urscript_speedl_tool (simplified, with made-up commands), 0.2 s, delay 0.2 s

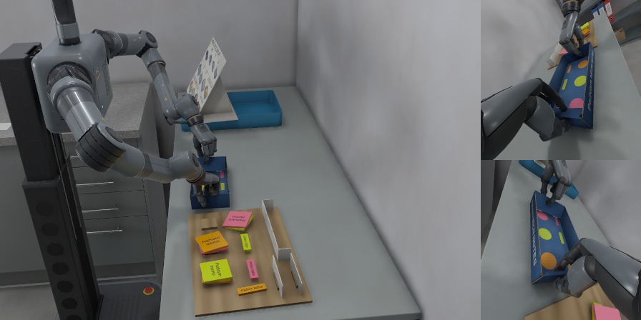R -138 879 1354, 1 100 0, 54 -1 84, 0, tips 14 33 123, 24 50 123, 6 44 64, -13 42 59. L -157 861 1612, 6 99 -9, -63 11 77, 7, tips 16 -28 122, 25 -59 123, 6 -44 67, -13 -40 60. Base. Camera 909, -1 47 88, 100 3 0

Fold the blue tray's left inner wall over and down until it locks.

right: speedl(in_tool([0.000, 0.000, 0.000, 0.00, 0.00, 0.00]), a=5)
right: rq_move(255)
right: set_thumb([0.000, 0.000, 0.000])
right: set_index([0.000, 0.000, 0.000])
right: set_middle([0.000, 0.000, 0.000])
right: set_ring([0.000, 0.000, 0.000])
left: speedl(in_tool([0.000, 0.000, 0.000, 0.00, 0.00, 0.00]), a=5)
left: rq_move(222)
left: set_thumb([0.000, 0.005, 0.002])
left: set_index([0.001, -0.012, 0.003])
left: set_middle([0.000, 0.000, 0.007])
left: set_ring([0.000, 0.002, 0.012])
set_base([0.000, 0.000, 0.00])
